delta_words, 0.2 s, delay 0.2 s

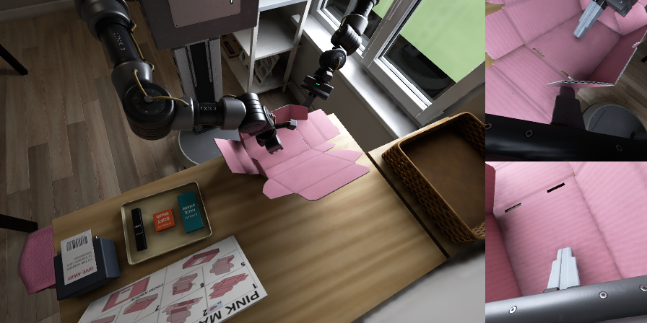R 161 702 411, 46 88 13, 28 -1 -96, 0. L 269 678 557, -42 62 -66, -85 0 53, 0. Base. Camera 720, 4 90 44, 100 -4 0

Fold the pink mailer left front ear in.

R left 1 down 7 tipaway 0 open 1 L left 33 up 9 near 46 tipaway 4 cw 11 tipright 3 B500500500
